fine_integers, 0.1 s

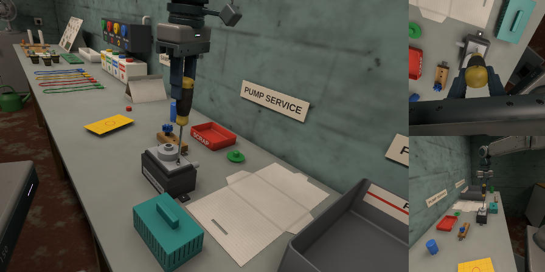R 533 -42 262, 0 1 -100, -76 -65 -1, 31. Base. Camera 403 -480 400, 35 82 -46, 93 -35 10
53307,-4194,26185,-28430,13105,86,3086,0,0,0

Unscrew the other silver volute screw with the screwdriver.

53320,-4190,25977,-30861,5360,133,2162,13,0,0
